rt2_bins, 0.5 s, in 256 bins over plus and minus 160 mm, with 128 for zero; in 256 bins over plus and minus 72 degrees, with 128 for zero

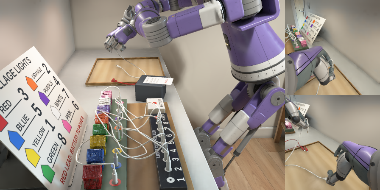R 540 -285 102, -4 37 -93, 91 40 12, 35, tips 15 13 111, 15 81 112, 6 43 74, -10 40 66. L 556 -107 167, 60 -35 -72, -44 -89 6, 0, tips 14 -36 106, 19 -56 110, 6 -45 63, -10 -42 56. Base. Camera 463 1141 465, -4 -92 -40, -100 5 -1

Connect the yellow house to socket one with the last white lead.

0 126 112 98 96 123 145 163 128 128 128 128 128 128 128 128 128 128 128 128 123 151 132 134 128 129 255 128 128 128 128 128 128 128 128 128 128 128 128 128 128 128
